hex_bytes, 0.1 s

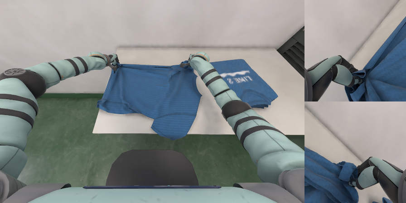R 257 483 580, 6 95 30, 19 -30 93, 0, tips 10 28 105, 18 41 105, 3 41 107. L -240 482 581, 7 95 31, -19 32 -93, 0, tips 12 -29 105, 18 -40 105, 4 -41 106. Base. Head 0 50. Camera 512, 0 86 50, 100 0 0

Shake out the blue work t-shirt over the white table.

800800800800800800FFF7E97A885580A84C8447F0844827800800800800800800FFF7EA84F85A8127B184B8017BA828800800800800800
